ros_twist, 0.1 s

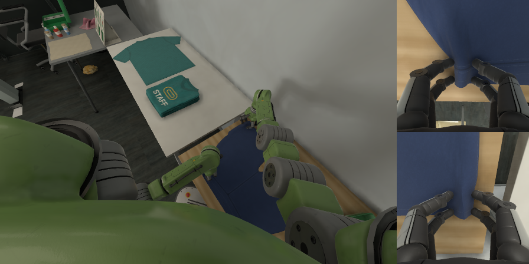R 655 -181 16, 0 0 -100, 67 74 0, 30, tips 18 -23 147, 18 23 147, -18 23 147, -18 -26 146. L 270 14 16, 0 0 -100, -67 -74 0, 30, tips 18 23 147, 18 -23 147, -18 -23 147, -18 24 146. Base. Camera 95 17 787, 47 12 -88, 26 -97 0

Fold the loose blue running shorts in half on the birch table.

right_twist: {linear: {x: -0.009, y: -0.010, z: 0.001}, angular: {x: 0.00, y: 0.00, z: 0.00}}
right_gripper: {position: 0.021}
right_thumb: {thumb_x: 0.000, thumb_y: 0.013, thumb_z: 0.000}
right_index: {index_x: 0.000, index_y: -0.018, index_z: 0.000}
right_middle: {middle_x: 0.000, middle_y: -0.014, middle_z: 0.000}
right_ring: {ring_x: 0.000, ring_y: 0.012, ring_z: 0.000}
left_twist: {linear: {x: -0.007, y: -0.007, z: 0.004}, angular: {x: 0.00, y: 0.00, z: 0.00}}
left_gripper: {position: 0.020}
left_thumb: {thumb_x: 0.000, thumb_y: -0.015, thumb_z: 0.000}
left_index: {index_x: 0.000, index_y: 0.015, index_z: 0.001}
left_middle: {middle_x: 0.000, middle_y: 0.016, middle_z: 0.000}
left_ring: {ring_x: 0.000, ring_y: -0.011, ring_z: 0.003}
cmd_vel: {linear: {x: 0.000, y: 0.000}, angular: {z: 0.00}}
